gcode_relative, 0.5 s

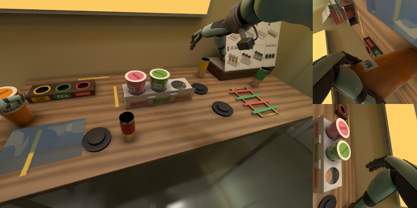R 556 -318 273, 30 -32 -90, 82 57 6, 81, tips 13 -14 101, 17 92 102, 3 93 104. L 638 341 107, 85 22 -47, -25 97 0, 79, tips 14 7 104, 18 -85 106, 4 -84 105. Base. Head -17 31. Camera 201 -26 431, 68 -25 -69, -29 -96 7

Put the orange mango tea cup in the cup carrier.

T1 G91 G1 X0.3 Y0.6 Z0.1
T2 G91 G1 X0.2 Y0.5 Z47.3 A0.0 B0.0 C0.0 S64.0
T2 M100 (thumb) -1.9 0.2 -0.1
